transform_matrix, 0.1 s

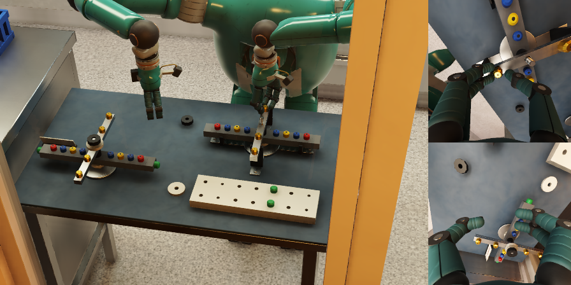R 459 -263 152, 0 0 -100, 94 34 0, 47, tips 0 -33 129, 12 32 131, -12 31 131. L 338 18 100, 0 0 -100, 89 -46 0, 17, tips 0 17 145, 12 -17 146, -12 -17 146. Base. Camera 1830 212 1303, -73 -17 -66, -19 98 -4
right matrix: -0.342 0.940 -0.005 0.459 0.940 0.342 0.003 -0.263 0.004 -0.004 -1.000 0.152; gripper: 0.047; thumb: 0.000 -0.033 0.129; index: 0.012 0.032 0.131; middle: -0.012 0.031 0.131
left matrix: 0.456 0.890 0.002 0.338 0.890 -0.456 0.003 0.018 0.003 0.001 -1.000 0.100; gripper: 0.017; thumb: 0.000 0.017 0.145; index: 0.012 -0.017 0.146; middle: -0.012 -0.017 0.146
base: 0.000 0.000 0.000

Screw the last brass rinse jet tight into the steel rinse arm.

right matrix: -0.342 0.940 -0.005 0.459 0.940 0.342 0.003 -0.263 0.004 -0.003 -1.000 0.152; thumb: 0.000 -0.032 0.129; middle: -0.012 0.032 0.131
left matrix: -0.004 1.000 0.003 0.338 1.000 0.004 -0.006 0.018 -0.006 0.003 -1.000 0.100; index: 0.012 -0.016 0.146
